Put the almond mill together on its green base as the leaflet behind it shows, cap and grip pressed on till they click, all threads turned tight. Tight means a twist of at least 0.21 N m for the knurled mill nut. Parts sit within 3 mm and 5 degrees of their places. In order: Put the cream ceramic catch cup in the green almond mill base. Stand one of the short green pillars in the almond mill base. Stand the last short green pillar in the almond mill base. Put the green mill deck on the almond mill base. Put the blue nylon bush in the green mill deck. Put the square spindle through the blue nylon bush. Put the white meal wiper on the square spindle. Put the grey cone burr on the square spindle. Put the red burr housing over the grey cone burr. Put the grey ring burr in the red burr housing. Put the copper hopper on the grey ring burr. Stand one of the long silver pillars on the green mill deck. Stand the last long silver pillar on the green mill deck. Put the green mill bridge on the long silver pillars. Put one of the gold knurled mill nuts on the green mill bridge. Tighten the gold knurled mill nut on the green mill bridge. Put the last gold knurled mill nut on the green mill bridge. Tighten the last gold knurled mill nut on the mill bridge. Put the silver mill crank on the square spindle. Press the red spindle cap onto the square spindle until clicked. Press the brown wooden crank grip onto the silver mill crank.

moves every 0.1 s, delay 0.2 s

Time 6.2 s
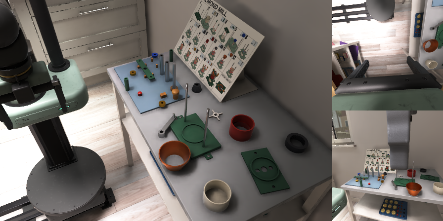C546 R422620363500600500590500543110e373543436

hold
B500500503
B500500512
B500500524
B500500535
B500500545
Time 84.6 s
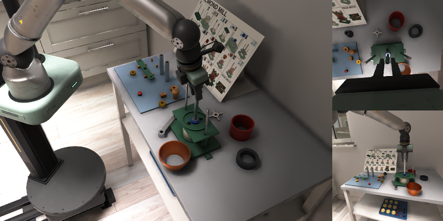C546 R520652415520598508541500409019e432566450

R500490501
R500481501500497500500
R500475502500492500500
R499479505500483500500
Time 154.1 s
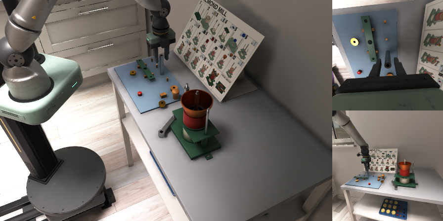C546 R491681505500600500590500543025e426564480

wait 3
R500497500
R500492500
R501480500
R501469498
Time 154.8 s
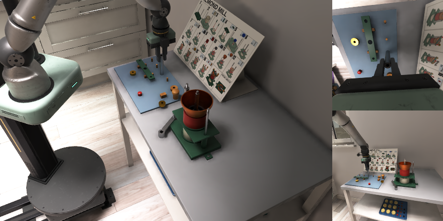C546 R491680505500600500590500543017e425564480

R502458492
R505452485
R508450479
R509450474
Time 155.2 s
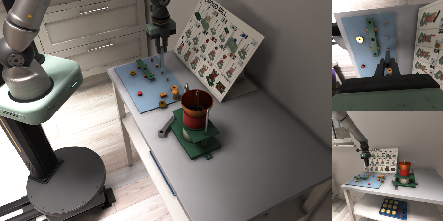C546 R492664503500600500590500543017e418558475

R509451472
R510453471
R512458467
R513466462
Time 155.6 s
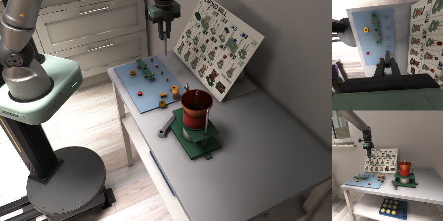C546 R496642491500600500590500544017e413553469

R515477456
R517487451
R519492447
R519493445
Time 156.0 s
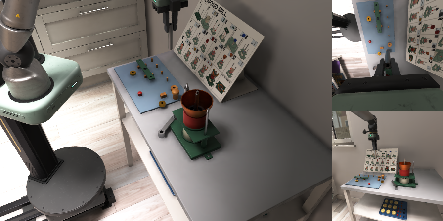C546 R502629473500600500590500544017e414553463

R518494446
R518495446
R519494446
R519494445
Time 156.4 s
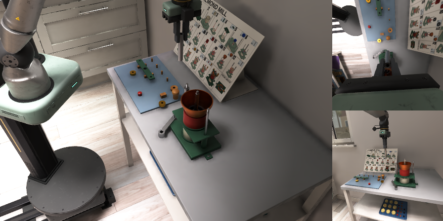C546 R510626449500600500590500544017e422558455

R519494446
R519494446
R519494446
R517496448
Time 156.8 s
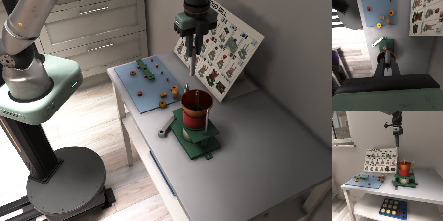C546 R519623425500600500590500544017e432567445

R515505456
R511515467
R507520482
R503521493
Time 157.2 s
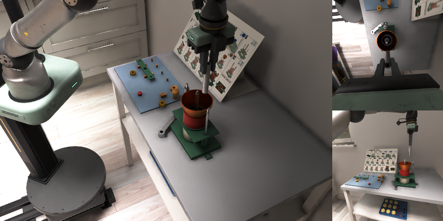C546 R526623404500600500590500543017e443582433

R501514498
R500507500
hold
R500501500
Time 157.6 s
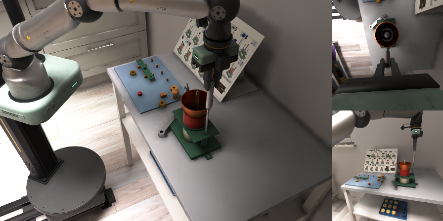C546 R527631400500600500590500544017e443583432

hold
R500500500
hold
hold
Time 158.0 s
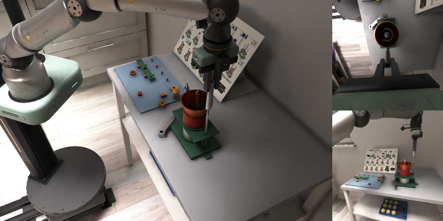C546 R527631400500600500590500543017e443583432

R500500500
R500501500
R501504500
R501506500
R500506501
R499503501
R500501500
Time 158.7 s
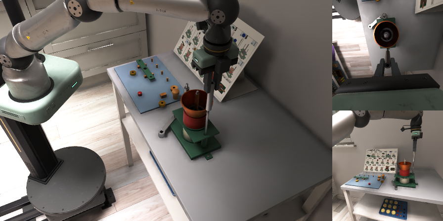C546 R527633400500600500590500543017e443583433

hold
hold
hold
R500508500
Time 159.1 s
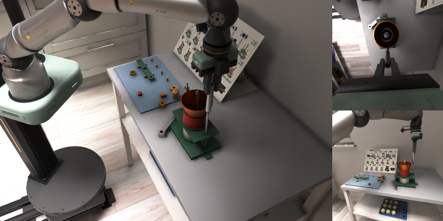C546 R527634400500600500590500543017e443583433

R500518500
R500528500
R500534500
R500537500
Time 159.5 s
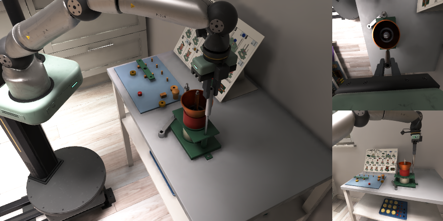C546 R527641400500600500590500543017e443582433

R500537500
R500533501
R500527501
R499517500
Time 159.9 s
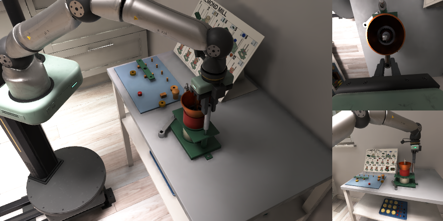C546 R527657400500600500590500543017e444584433

R500508500
R500502500
hold
hold
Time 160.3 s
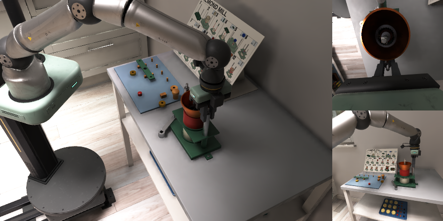C546 R527662400500600500590500543017e445585433

R500501500500501500510
hold
hold
hold
hold
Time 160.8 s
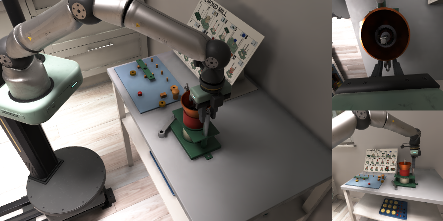C546 R527662400500600500590500543027e445585433

hold
R500494500
R500487500
R499475502
R497465506500500500513
R491463517
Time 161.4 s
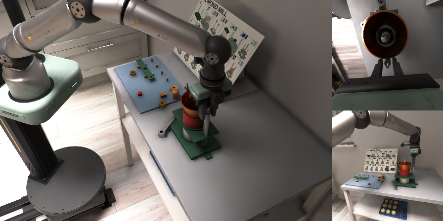C546 R527656401500600500590500543027e444583433

R485469530
R480478541
R476488548
R474500550
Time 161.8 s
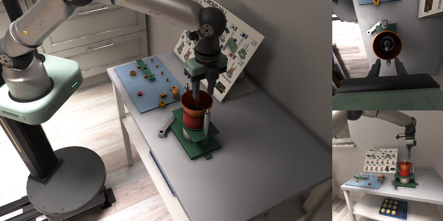C546 R521643413501600500590500543040e435571441

R475510549
R476518548
R476523549
R476525549
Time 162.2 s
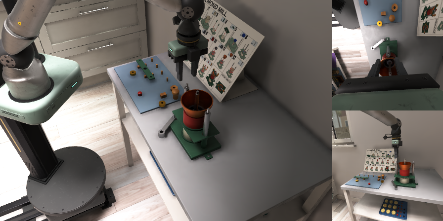C546 R510646435501600499590500543040e425560452

R476525548
R476524548
R476524548
R476525548
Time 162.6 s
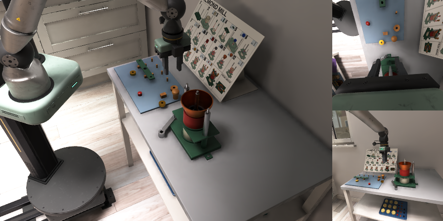C546 R499658457500600500590500543040e419556460

R475525548
R476525548
R476524548
R476525548
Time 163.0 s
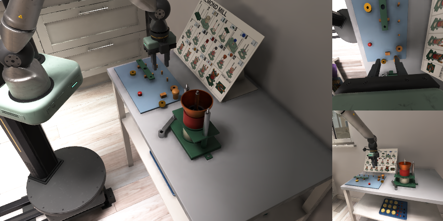C546 R488669478500600500590500543040e417555468

R476525548
R476524546
R478523543
R483521533
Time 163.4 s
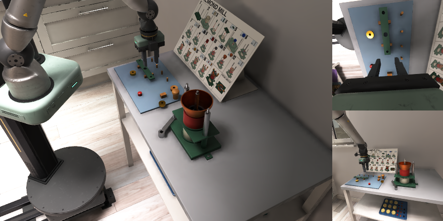C546 R477680500500600500590500543040e417557478

R489517522
R495512511
R499507503
R500503500
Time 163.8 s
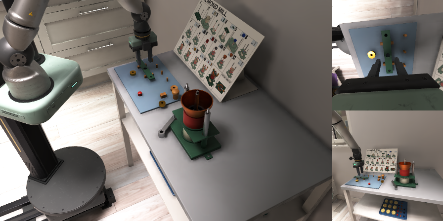C546 R472688510500600500590500543040e418561485

hold
R500500500
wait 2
R500504500
R501509500
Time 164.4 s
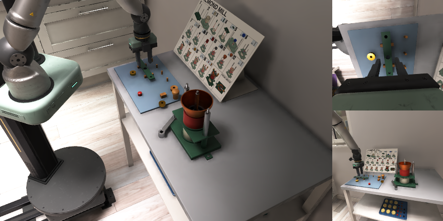C546 R472689510500600500590500543040e419561485

R501515500
R500517500
R500513500
R500508500
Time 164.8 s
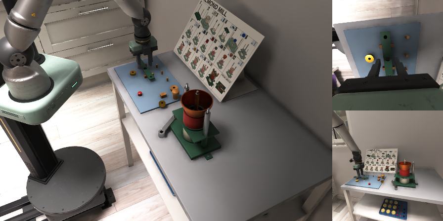C546 R472694510500600500590500543040e422564486

hold
hold
R500500500500500500460
hold
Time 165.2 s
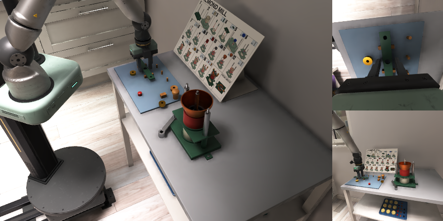C546 R472696510500600500590500543040e423565487

hold
hold
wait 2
R501496497
R503491493
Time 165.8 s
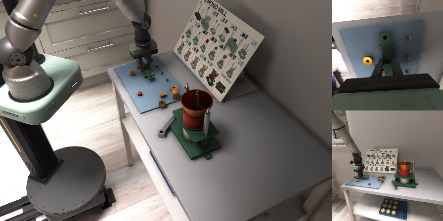C546 R472697510500600500590500543025e423565487

R508482484
R514475473
R519470463
R521467457
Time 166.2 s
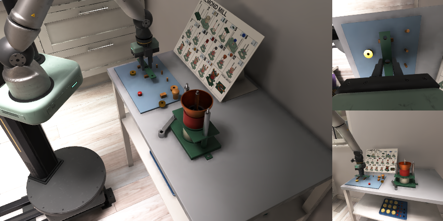C546 R476689503500600500590500543025e421561481

R522466455
R523466455
R523466455
R522467455
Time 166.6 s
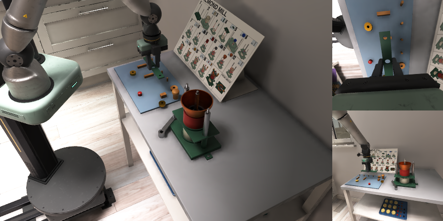C546 R486674483500600500590500543025e418556470

R523466455
R523466455
R523467455
R523467455
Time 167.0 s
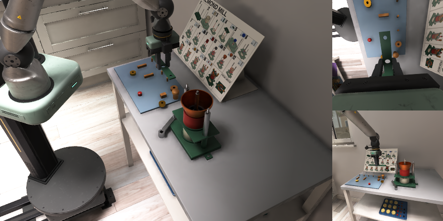C546 R496659463500600500590500543025e417555462

R523467455
R522467455
R523474454
R524483453
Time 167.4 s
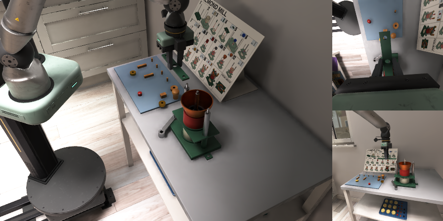C546 R506644443500600500590500543025e420557454

R525497453
R523508454
R519513463
R513512475
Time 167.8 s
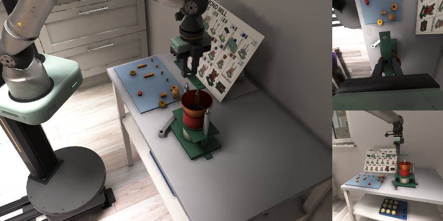C546 R516641422500600500590500543025e431566446

R506509488
R502506496
hold
R500501500
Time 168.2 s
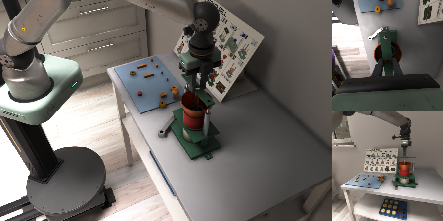C546 R520645415500600500590500543025e435570442

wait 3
R500501500
R500502500
R500504500
R500506500
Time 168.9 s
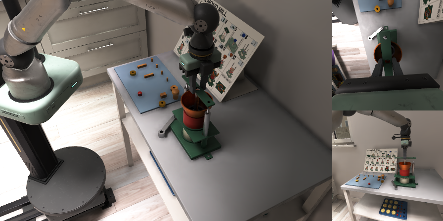C546 R520646415500600500590500543025e435570442

R500508501
R500508501
R500507500
R500506500
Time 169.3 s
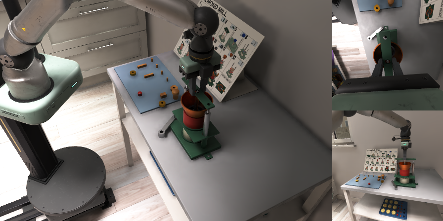C546 R520649415500600500590500543025e436571442

R500506500
R500507500
R500509500
R500510500
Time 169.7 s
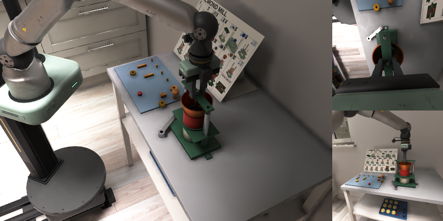C546 R520652415500600500590500543025e436572442

R500508500
R500505500
R500502500
hold
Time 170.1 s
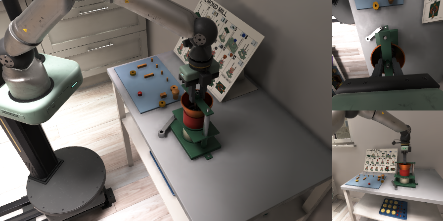C546 R520656415500600500590500543025e437572442

hold
R500501500500500500510
hold
hold
hold
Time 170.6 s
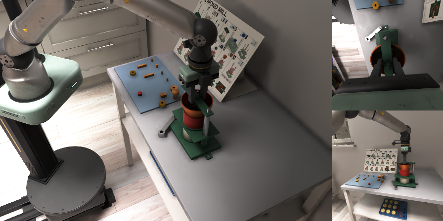C546 R520656415500600500590500543035e437572442

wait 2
R500494500
R500487501
R497479504500496500500
R494474508500491500506
